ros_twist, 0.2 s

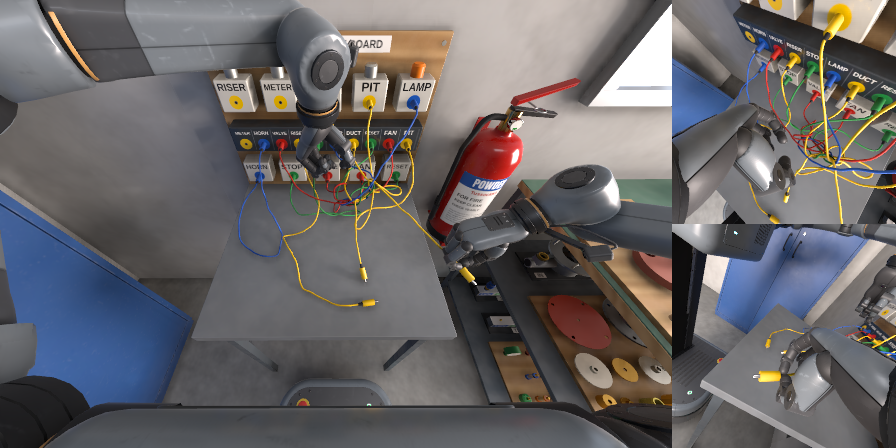R 361 -250 871, -8 16 -98, 1 99 16, 0, tips 17 38 107, 24 52 109, 6 44 70, -13 41 62. L 523 -7 992, -1 -55 -83, -41 -76 50, 9, tips 17 -29 107, 26 -64 109, 6 -44 75, -13 -40 67. Base. Head 0 50. Camera 128 0 1281, 65 0 -76, 0 -100 0

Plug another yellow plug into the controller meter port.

right_twist: {linear: {x: 0.000, y: 0.000, z: 0.000}, angular: {x: 0.00, y: 0.00, z: 0.00}}
right_gripper: {position: 0.000}
right_thumb: {thumb_x: 0.000, thumb_y: 0.000, thumb_z: 0.000}
right_index: {index_x: 0.000, index_y: 0.000, index_z: 0.000}
right_middle: {middle_x: 0.000, middle_y: 0.000, middle_z: 0.000}
right_ring: {ring_x: 0.000, ring_y: 0.000, ring_z: 0.000}
left_twist: {linear: {x: -0.071, y: -0.041, z: -0.081}, angular: {x: 0.56, y: -0.20, z: -1.34}}
left_gripper: {position: 0.009}
left_thumb: {thumb_x: 0.000, thumb_y: 0.000, thumb_z: 0.000}
left_index: {index_x: 0.000, index_y: 0.000, index_z: 0.000}
left_middle: {middle_x: 0.000, middle_y: 0.000, middle_z: 0.000}
left_ring: {ring_x: 0.000, ring_y: 0.000, ring_z: 0.000}
cmd_vel: {linear: {x: 0.000, y: 0.000}, angular: {z: 0.00}}
head: {pan: 0.00, tilt: 0.00}
